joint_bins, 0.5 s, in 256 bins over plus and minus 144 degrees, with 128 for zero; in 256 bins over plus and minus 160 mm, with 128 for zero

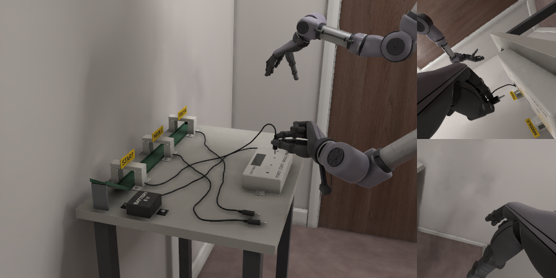R joints 17 -8 85 -8 -65 1, 584 -215 133, 0 0 -100, 100 0 0, 96, tips 15 -12 123, 26 105 124, 5 106 125, -16 106 122, -40 102 103. L joints -38 23 84 -21 51 -53, 304 344 112, 99 10 -8, -11 99 -4, 6, tips 14 -35 125, 21 -56 126, 5 -55 125, -12 -43 56, -28 -40 51. Torso joints 636. Base. Camera -185 1342 556, 54 -76 -37, -81 -58 0

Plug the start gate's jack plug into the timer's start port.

128 128 128 128 128 128 255 128 128 128 128 128 128 128 128 128 128 128 128 128 128 128 133 126 119 126 134 127 0 128 128 128 128 128 128 128 128 128 128 128 128 128 128 128 128 128 128 128
